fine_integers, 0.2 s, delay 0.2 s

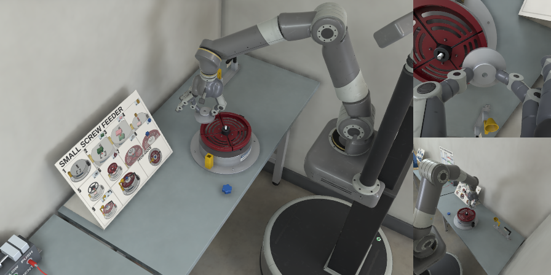R 572 164 178, 7 -2 -100, 96 28 6, 35, tips 0 -26 176, 30 101 174, 0 33 178, -30 107 171. Base. Camera -129 1231 1415, 37 -57 -74, -84 -55 0
57207,16421,17831,18449,24579,449,3515,0,-2592,17576,3034,10120,17393,0,3253,17793,-3034,10675,17114,0,0,0

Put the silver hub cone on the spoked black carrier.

49357,15127,16711,19531,24055,513,2034,0,-1067,17030,3034,10112,17385,0,710,16985,-3034,10862,16976,10,-2,-2
